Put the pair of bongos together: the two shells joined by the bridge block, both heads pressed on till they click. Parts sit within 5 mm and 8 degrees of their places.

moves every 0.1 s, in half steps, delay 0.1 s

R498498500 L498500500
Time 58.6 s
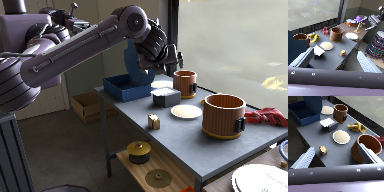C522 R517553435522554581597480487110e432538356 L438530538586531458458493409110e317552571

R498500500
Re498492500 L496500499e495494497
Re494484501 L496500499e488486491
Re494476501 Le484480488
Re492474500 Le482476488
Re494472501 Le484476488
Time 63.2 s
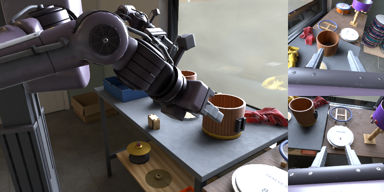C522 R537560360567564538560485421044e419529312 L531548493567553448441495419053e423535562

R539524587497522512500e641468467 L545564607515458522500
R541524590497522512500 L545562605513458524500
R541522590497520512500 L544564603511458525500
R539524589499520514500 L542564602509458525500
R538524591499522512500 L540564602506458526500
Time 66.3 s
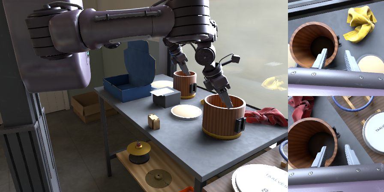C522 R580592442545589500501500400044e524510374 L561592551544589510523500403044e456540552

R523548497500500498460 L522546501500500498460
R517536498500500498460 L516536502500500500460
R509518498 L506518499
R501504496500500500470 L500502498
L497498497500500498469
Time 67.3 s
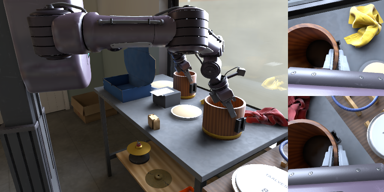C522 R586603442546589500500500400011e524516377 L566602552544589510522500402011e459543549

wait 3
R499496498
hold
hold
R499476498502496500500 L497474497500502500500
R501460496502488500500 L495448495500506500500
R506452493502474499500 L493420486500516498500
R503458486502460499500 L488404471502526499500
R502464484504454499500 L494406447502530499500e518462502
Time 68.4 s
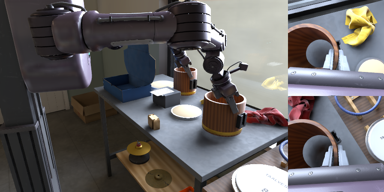C522 R587597441545589504511499401011e524512373 L565594551545589506516499401011e459540550

R500474484504454499500 L501420426502530499500e525454500
R497480485502454500500 L506444411502532500500e528450496
R495480486502452500500 L509462401502532500500e528452492
R492482490504452501500 L508478397500532498500e532462487
R488484491502452500500 L506490395500534498500e533476481
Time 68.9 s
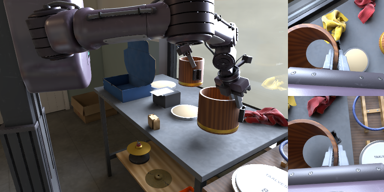C522 R587591438539589522551499414011e521508359 L566576533545589494489499401011e464527551

R485484494502452499500 L506500395502534499500e541488473
R482488496502454500500e494490488 L508508393502534499500
R479490493502454500500 L510512396502534500500
R478488497502452500500 L510516397500534500500
R474494498501452502500 L509520399500532498500
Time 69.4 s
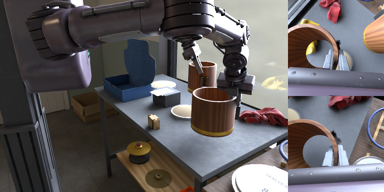C522 R583588436523589539587499450011e519505354 L569577501540589479455499411011e473525544

R471496499501454502500 L509526399502532499500
R467502501502454500500 L510532404502534499500
R467508502502452500500 L509538408500536498500
R466518504501452502500 L508550422500534498500
R467526509500452502500 L504560437500530498500
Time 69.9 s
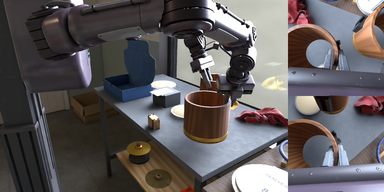C522 R577589436505589546600499491011e519503355 L572585476532589468431499428011e485528531

R470532514500454502500 L500556465500520498500
R475532519500458502500 L496544489500512498500e508524473
R479530518499468504500 L493522503500506498500
R487524513499480504500
R491512504500490502500
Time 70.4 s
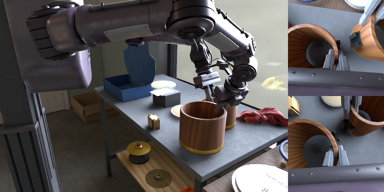C522 R570597440485589543594500534011e522505366 L574600464524589461417499445011e488533522

L496494499
L496496499503500497500
hold
hold
hold
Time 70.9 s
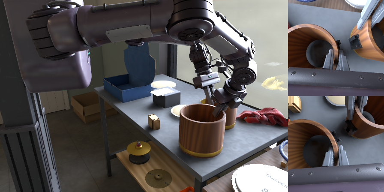C522 R569600441481589542591500541011e523506368 L573601464525589462416500445011e488533523

hold
R494496501 L496494501
R493496503
L495494503
hold
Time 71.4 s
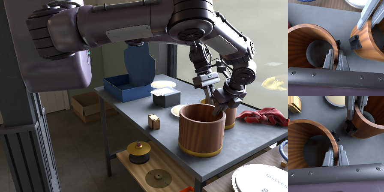C522 R569601441481589542591500541011e523506368 L573601465525589462416500445011e488533523

hold
hold
R495500495497500503500 L500500498
R494506492 L503504497
R495506495 L500504498502500499500
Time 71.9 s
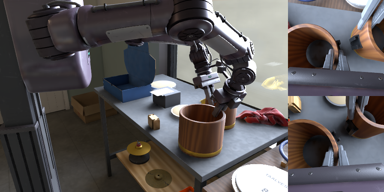C522 R569601441481589542591501541011e523506369 L574601464525589462416500445011e488533522

R495506497500500500533 L498506501502500500533
hold
R495500497 L496500501500500498500
R496500499
hold
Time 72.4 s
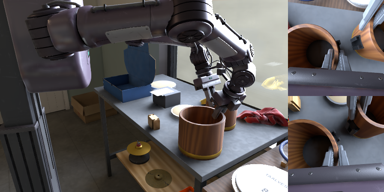C522 R569603440481589542591500541016e523507369 L574602464526589462416501445023e489534521

hold
hold
hold
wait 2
R502478490 L490478508
R506456481500500500518 L484460517500500500536
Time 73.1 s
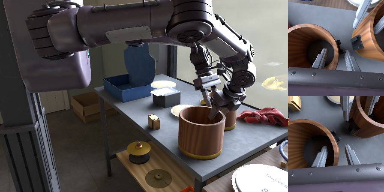C522 R568603440481589542591501541044e523507369 L574603464525589462416501445044e489534521

R506436473 L482448523502506500500
R500430473499500498500 L481450520503514503500
R481436485 L482462514505522505500
R454452502496500499500 L486476509509528506500e523452472
R431472521496500499500 L488482507509530504500e523446471
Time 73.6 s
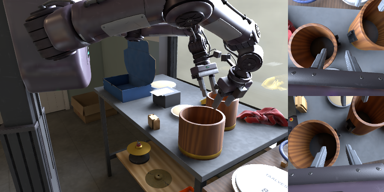C522 R570589435482589541591500540048e520498362 L571592469522590462413501451047e488527525

R416490536496500499500 L489482510509530504500e521450464
R410502545496500499500e497494495 L489486510507524504500e518464465
R411508545496502499500 L492488506506516501500e511476472
R413512547497502497500 L495494505504508501500
R411518547497500497500
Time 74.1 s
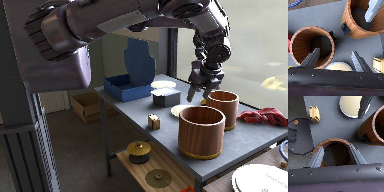C522 R547585444483591538592500540062e518494357 L568587471508594466403500476080e492515519

R415522548496500499500
R417526548496500499500
R417532548496500499500
R421538547496502499500
R432546546497502497500
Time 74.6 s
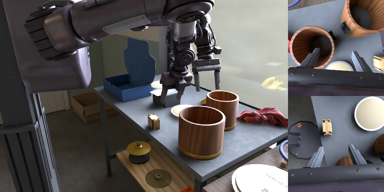C522 R526591456485593535592500539062e520498365 L568587472507594467403500477080e493515518

R443552540497500497500
R460550530
R479540518498500500500
R492522508
hold
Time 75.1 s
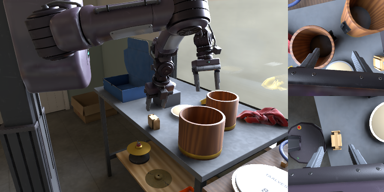C522 R511605467487594531592500539062e523505379 L568587472508594467403500477080e493515518

hold
hold
hold
hold
R500498498 L495500497
L495500497
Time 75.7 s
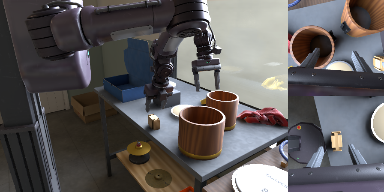C522 R511606468487594531592500539062e523506379 L568587472508594467403500477080e493515518

R500498498
hold
hold
R494520507
R492542515500502500500
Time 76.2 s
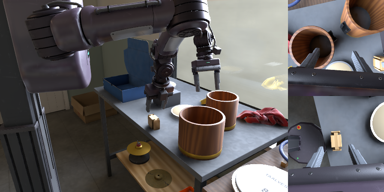C522 R511606467487594531592500539062e523506379 L568587471508594467403500477080e493515518

R490554518
R490556518500502498460
R490550516502500499460
R491540512502500500460
R496520507
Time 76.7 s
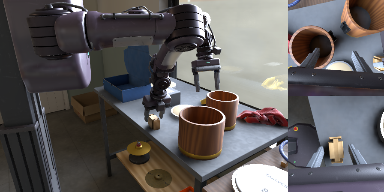C522 R509621473487594532593500538062e524515386 L568587471508594467403500477080e493515518

R498504501
R499498498500500500460
R499498498500500500464
hold
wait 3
R500476498500502500500e502480499 L483492512
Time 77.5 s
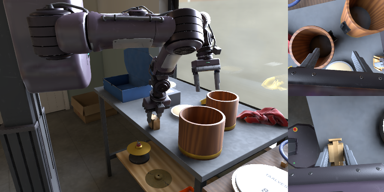C522 R509623473487594532593500538035e524517388 L568587471508594467403500477080e493515518

R505450497500508500500 L467486525e482484541
R517428496500518500500 L450482540e467472562
R533414489500528500500 L437478551e454472574
R549408485498534500500 L432476556e446472572
R555410484498536500500 L430476555e444480565
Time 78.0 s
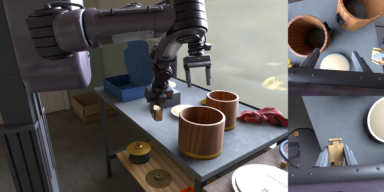C522 R512611472490594533596500528035e524508382 L560585478508594467403500477080e485510532

R559414483500536500500 L430476555
R564418482500536500500 L432476556e441484552
R567422479500536500500 L434476554e441476544
R573428478500536498500 L439478549
R582440476500534500500 L450482538
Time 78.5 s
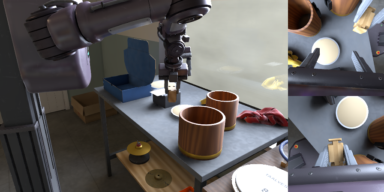C522 R531585467503594534599500490035e521497372 L540578496508594467403500477080e466505550

R591456472500536500500 L465488527
R596482469500536500500 L483494512
R600504468500536498500
R596524469500534498500 L499498498
R583538472500532500500
